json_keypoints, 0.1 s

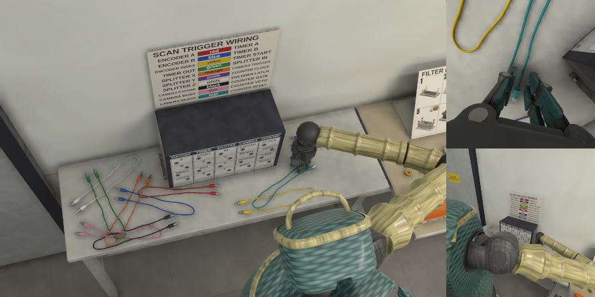R 464 -512 26, -1 -2 -100, 100 -2 -1, 25. Base. Camera 11 339 1729, 36 -34 -87, -65 -76 3
{"arm": {"points": [464.8, -509.7, 146.4, 441.2, -512.0, 26.6, 486.1, -512.8, 26.2]}, "base": [0.0, 0.0, 0.000]}

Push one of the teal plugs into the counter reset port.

{"arm": {"points": [463.5, -509.6, 139.4, 440.6, -512.3, 19.5, 485.6, -513.1, 19.4]}, "base": [0.1, 0.0, 0.000]}
